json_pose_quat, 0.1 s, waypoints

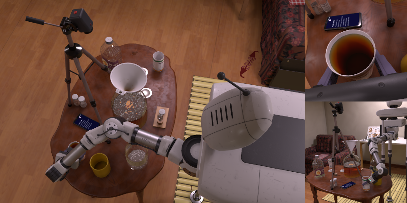R 820 -62 64, -9 -76 -64, -99 11 0, 65. Base. Camera 320 482 1639, 10 -50 -86, -98 -20 0
{"arm": {"position": [0.820, -0.062, 0.064], "rotation": [0.317, 0.604, -0.675, 0.283], "gripper": 0.065}, "base": [0.000, 0.000, 0.000]}

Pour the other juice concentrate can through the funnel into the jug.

{"arm": {"position": [0.820, -0.061, 0.093], "gripper": 0.055}}
